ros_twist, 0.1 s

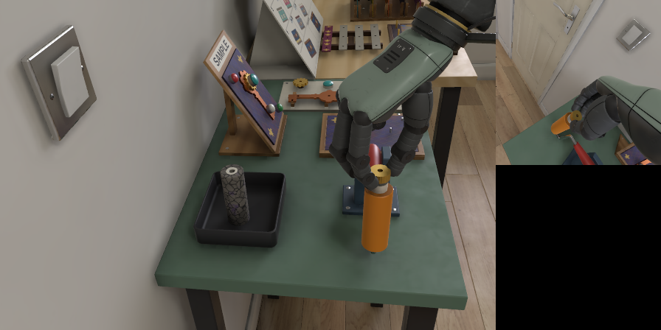R 602 55 166, -1 0 -100, 94 34 -1, 16, tips 18 39 148, 31 75 150, 8 73 149, -13 49 71. Base. Camera 688 538 530, 13 -80 -58, -99 -9 -10

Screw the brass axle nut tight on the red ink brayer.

twist: {linear: {x: 0.000, y: 0.000, z: 0.000}, angular: {x: 0.02, y: -0.02, z: -1.22}}
gripper: {position: 0.001}
thumb: {thumb_x: 0.004, thumb_y: -0.010, thumb_z: 0.002}
index: {index_x: 0.000, index_y: 0.000, index_z: 0.000}
middle: {middle_x: -0.007, middle_y: -0.001, middle_z: 0.010}
ring: {ring_x: 0.000, ring_y: 0.000, ring_z: 0.000}
cmd_vel: {linear: {x: 0.000, y: 0.000}, angular: {z: 0.00}}
